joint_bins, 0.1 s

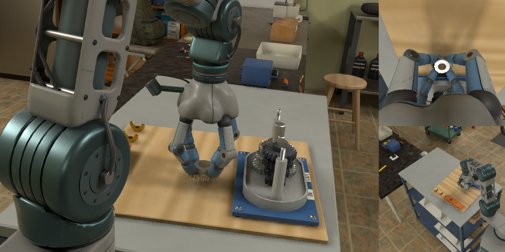R joints 11 15 8 116 0 56 21, 521 -172 52, 0 0 -100, 68 -73 0, 39, tips 0 -28 156, 29 0 156, 0 30 156, -29 0 156. Torso joints 580. Base. Camera -221 -210 436, 92 8 -39, 11 -99 5

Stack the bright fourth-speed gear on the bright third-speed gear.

130 128 125 115 128 144 128 38 128 129 127 126 128 127 128 127 127 129 128 127 128 128 128 128
